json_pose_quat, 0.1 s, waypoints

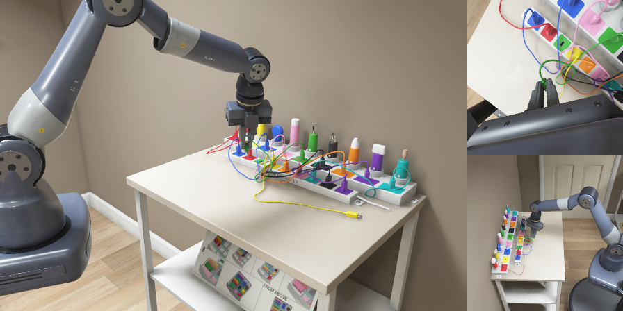R 593 116 113, 2 24 -97, 99 -13 -1, 9. Base. Camera 244 -826 481, 29 88 -37, 95 -32 0
{"arm": {"position": [0.593, 0.116, 0.113], "rotation": [0.083, -0.745, -0.656, -0.090], "gripper": 0.009}, "base": [0.000, 0.000, 0.000]}

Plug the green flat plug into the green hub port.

{"arm": {"position": [0.614, 0.137, 0.111], "rotation": [0.145, -0.786, -0.568, -0.198], "gripper": 0.000}}
